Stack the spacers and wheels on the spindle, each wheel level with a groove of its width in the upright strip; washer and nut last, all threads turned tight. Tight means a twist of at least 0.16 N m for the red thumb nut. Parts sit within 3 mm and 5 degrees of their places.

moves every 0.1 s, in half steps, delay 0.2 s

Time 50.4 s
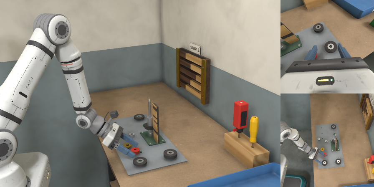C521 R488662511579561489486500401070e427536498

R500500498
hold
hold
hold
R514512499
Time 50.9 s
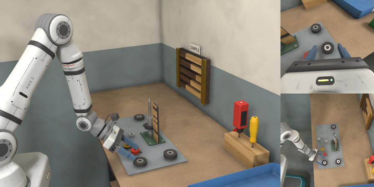C521 R489663508579561490487500401070e429536497

R524524498
R526534496
R518536497
R508530499
R504522500
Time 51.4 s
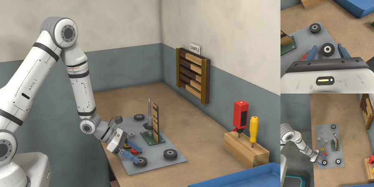C521 R492666508579561490487500401070e433540499

hold
hold
hold
R500500500500500500460
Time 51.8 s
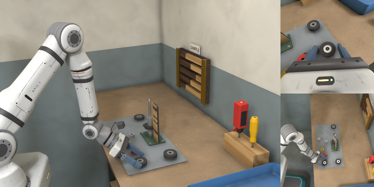C521 R494671507579561490487500401070e436544501

R500500500500500500460
R500500500500500500460
hold
R500500500500500500460
R500500500500500500490
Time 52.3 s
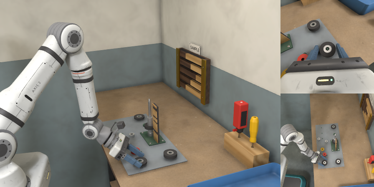C521 R494671507579561490487500401056e436544501

R500486500500500500490
R498464502500500500490
R497438516500502500500
R492420538500504500500
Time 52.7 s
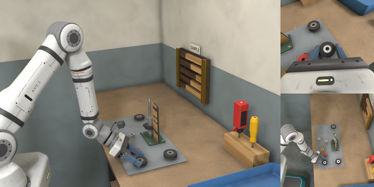C521 R494670508579561490487500401055e435543501

R492414562500506500500
R493414576500506500500
R499416582500506500500
R504418584500506500500
